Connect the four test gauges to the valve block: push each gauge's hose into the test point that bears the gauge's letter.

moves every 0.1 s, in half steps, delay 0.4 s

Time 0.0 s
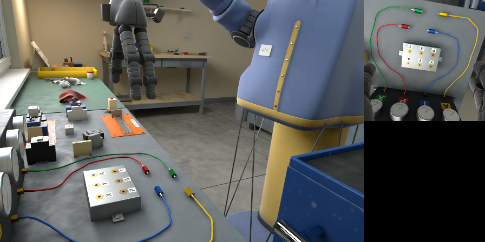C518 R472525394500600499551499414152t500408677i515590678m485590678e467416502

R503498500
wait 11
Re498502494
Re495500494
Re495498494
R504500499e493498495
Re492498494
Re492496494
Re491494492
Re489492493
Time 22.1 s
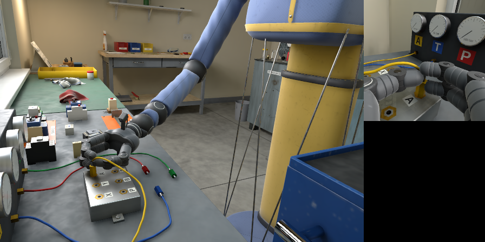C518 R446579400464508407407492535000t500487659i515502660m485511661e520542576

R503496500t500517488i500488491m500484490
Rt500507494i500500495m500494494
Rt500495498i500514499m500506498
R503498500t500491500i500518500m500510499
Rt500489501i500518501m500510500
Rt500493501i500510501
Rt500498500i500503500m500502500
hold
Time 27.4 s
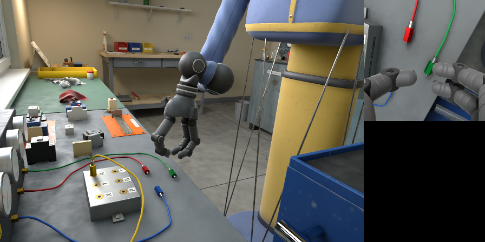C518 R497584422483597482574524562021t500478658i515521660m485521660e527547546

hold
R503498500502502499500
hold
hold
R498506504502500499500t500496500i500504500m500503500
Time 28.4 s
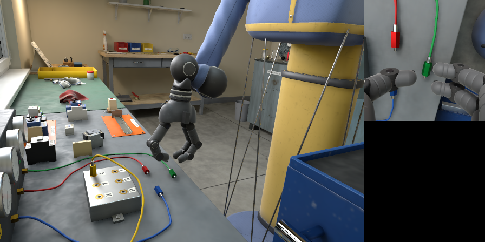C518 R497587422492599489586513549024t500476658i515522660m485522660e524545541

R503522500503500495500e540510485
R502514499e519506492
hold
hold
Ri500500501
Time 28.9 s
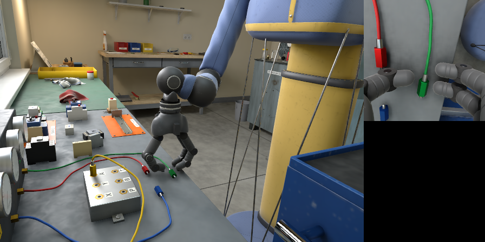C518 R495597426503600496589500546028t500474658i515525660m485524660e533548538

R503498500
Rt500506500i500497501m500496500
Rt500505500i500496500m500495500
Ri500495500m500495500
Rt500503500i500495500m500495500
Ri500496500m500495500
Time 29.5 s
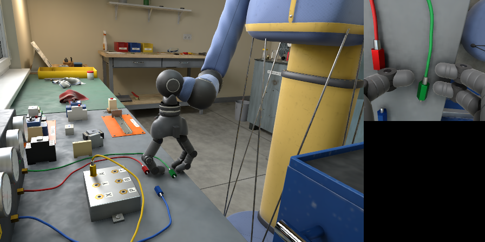C518 R495598426502600496589500546028t500474658i515524660m485524660e535549538

Rt500503500i500496500m500495500
Rt500503500i500496500m500495500
Rt500504500i500496501m500495500
Rt500504500i500496501m500495500
Rt500504500i500496500m500495500
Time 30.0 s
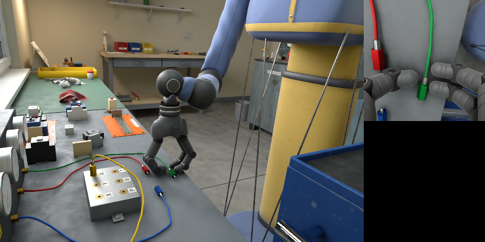C518 R495598426502600496589500546016t500480658i515519660m485518660e535549538

Rt500499500i500495500m500500499
Ri500495500m500501499
Ri500495500
Ri500495500
Ri500495500
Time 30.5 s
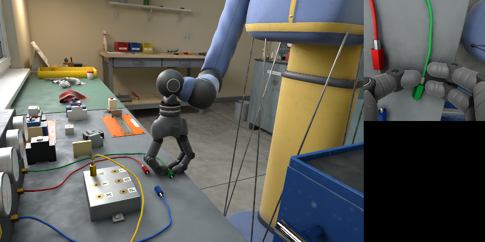C518 R495598426502600495589500546005t500484659i515513660m485512661e535549538

Ri500495500
Rt500505498i500498498m500498499
Rm500497499
hold
Ri500498499
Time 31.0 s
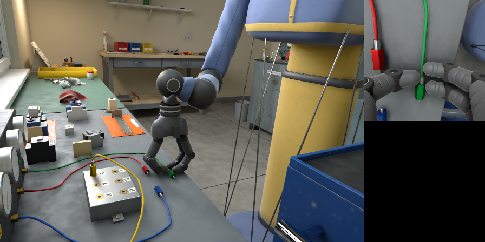C518 R495598426502600495589500546005t500482659i515508660m485513660e535549538

hold
hold
hold
hold
hold
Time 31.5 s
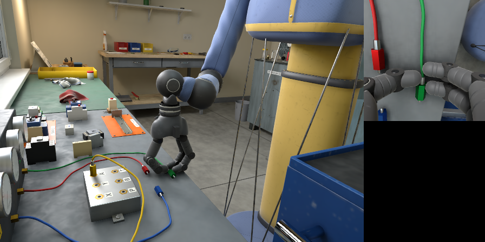C518 R495598426502600495589500546003t500484658i515507660m485513660e535549538

hold
R502490499498494501500
R502480499498486504500
R500474497495480509500
R498472494490476516500t500503499m500497499
R498472491488472520500t500504499
R498476491488470520500t500504498i500496498
R495476488489470522500t500505498m500496498
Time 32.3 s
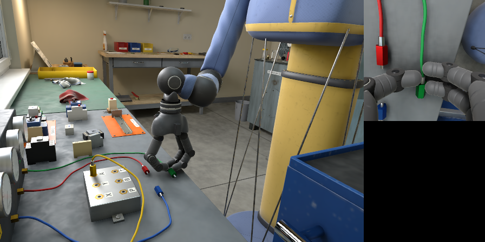C518 R495596426500600494585503552002t500485658i515506660m485512660e534549539

R494476487489470522500i500495498
R493476485489472525500t500506497m500495498
R493478485490472526500i500494497
R490478482492472528500t500507497m500494498
R490480482492474528500i500494497m500494497
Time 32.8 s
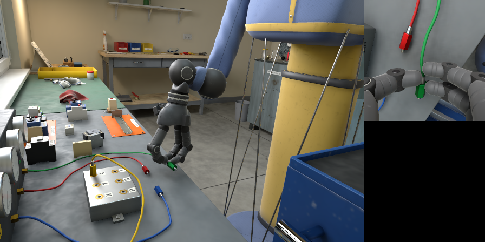C518 R493589423486597483566523572001t500486658i515506660m485512660e540551544

R489478481492474528500t500507496i500493496m500493496
R488478479495474528500t500508495
R487480477495474528500i500493496m500492496
R487482475496474529500t500509495i500492496
R487482475499474530500m500491496
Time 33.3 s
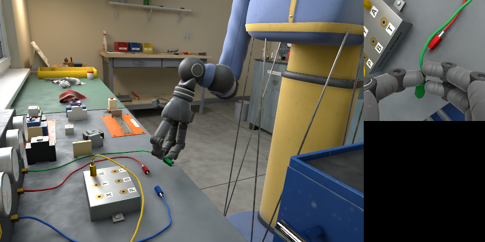C518 R489583418470590469538541583000t500487658i515506660m485511660e555554546

R483482473499474530500t500510494i500492495m500491495e491500520
R483482470499476530500i500491495m500490495e479498522
R484482469498480533500t500511494e465496521
R483484467498484535500i500491494
R482484466497488537500t500512493i500490494m500489494
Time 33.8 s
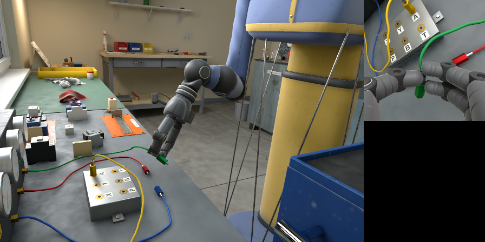C518 R484578411457580459504547588000t500487658i515505660m485511661e565555548

R479486465498488538500
R481486464499486537500t500513492m500488493
R481488464501484536500i500489493e456492503
R479490468504484536500t500514492m500487493e451490504
R476492468505484535500t500514491e450488500
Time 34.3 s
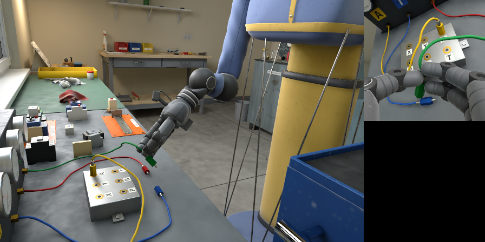C518 R478574402441564451476544586000t500487658i515504660m485511661e555554552

R478494467507484533500i500488493e454488494
R479496465510484534500t500515490i500488492m500486492e455488490
R478498467509486536500e456488487
R479500471507488536500e459488488
R480502473507488536500t500516490i500487492m500485492
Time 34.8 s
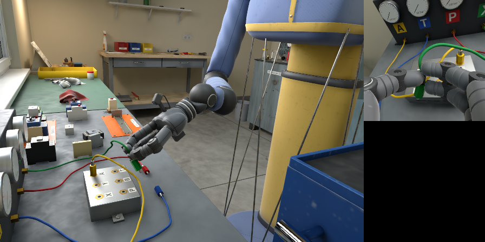C518 R471571394431546444453531583000t500487658i515504660m485511661e544552552

R477504472505486535500
R473506470503488532500
R472506469499492524500
R472502469494496515500e479490471
R481500477494498508500e484494477
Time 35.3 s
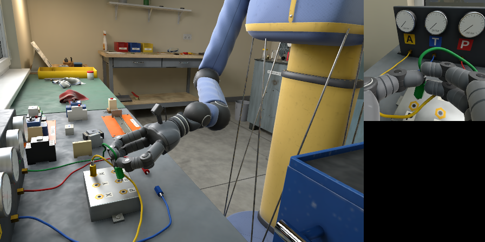C518 R464571384426525437436503577000t500487658i515504660m485511661e533549548

R489498486
R496500495
hold
hold
R502494506504500505500
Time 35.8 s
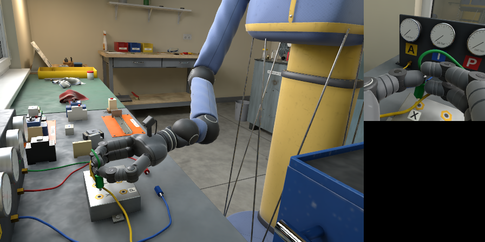C518 R456572377426512433433494574000t500488659i515504660m485511661e526546542

R505494512508500506500
R507498515509500508500
R507502512506500508500
R506510508505500506500
R505514503507500505500
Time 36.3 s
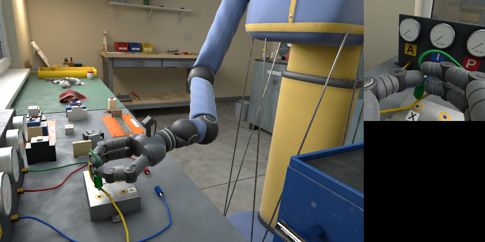C518 R456572378426511434433491573000t500488659i515504660m485511661e526546542

R503512497t500517489i500486491m500485491
R502508493
R502504490
R500502487
R500500487
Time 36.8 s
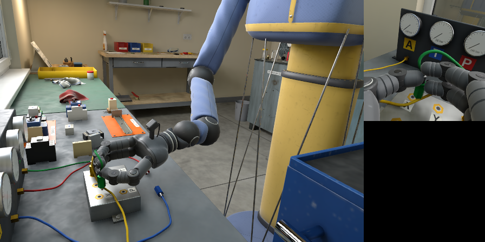C518 R457575380426512434433483572000t500488659i515504661m485511661e526546544

R500498490e493496488
hold
hold
hold
hold
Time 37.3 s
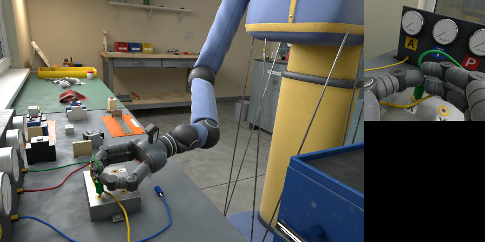C518 R457576377425512434433483573000t500488659i515504661m485511661e527546541

Rt500518488i500485490m500483490
R502498499
R502502499
R503504500
R504506499
R504510499
R504512502500500500500
R504514502
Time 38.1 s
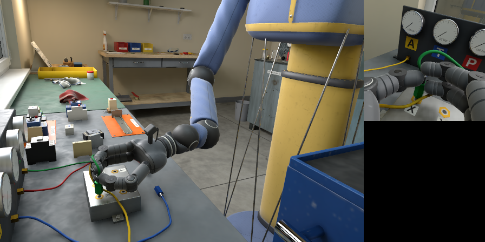C518 R456576377425512434433483573000t500488659i515504661m485511661e526546540

R506518501
R506520501
R507524502
R506522501
R505524503
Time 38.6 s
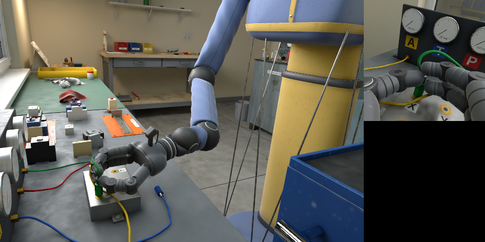C518 R456578377425511434433483573000t500488658i515504661m485511661e527546540

R507528505
R507534505e502502499
R507538505
R501498502502500499500
hold
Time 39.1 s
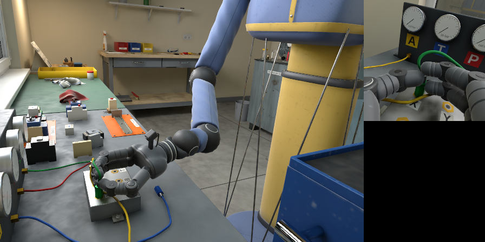C518 R457579377425511434434483573000t500488659i515504661m485511661e528546539

hold
hold
hold
hold
R504498502501500502500
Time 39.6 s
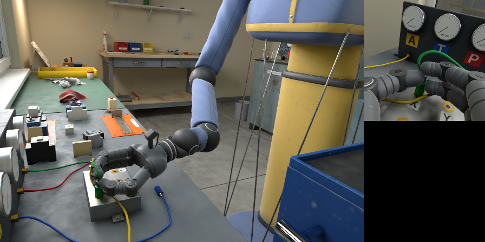C518 R457579377425512434433484573000t500488659i515504661m485511661e527547539

R504496502
hold
R503494500
hold
hold
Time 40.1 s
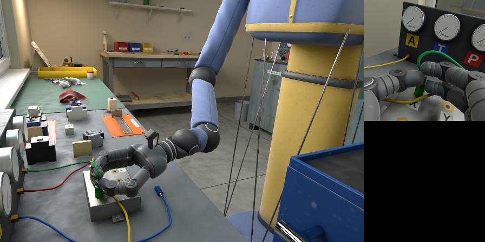C518 R457579377425511434434483573000t500488659i515504661m485511661e527546539

R503496500t500516489i500487491m500485491
Rt500506494i500499495m500494494
R503498500t500494500i500512499m500506498
Rt500489501i500517499m500510499
Rt500489501i500517500m500511500
Rt500493500i500510501m500510501
Rt500498500i500504501m500507501
